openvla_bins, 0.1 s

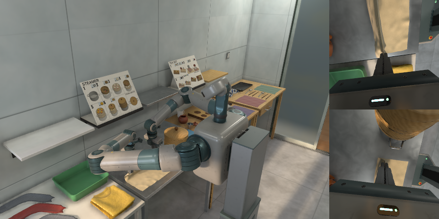R -62 321 1831, 11 83 54, 77 27 -58, 2. L -220 395 1657, -2 91 40, 77 27 -58, 2. Base. Camera 1126, 1 -92 -40

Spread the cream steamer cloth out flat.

133 134 126 128 128 128 8 133 134 126 128 128 128 9 128 128 128
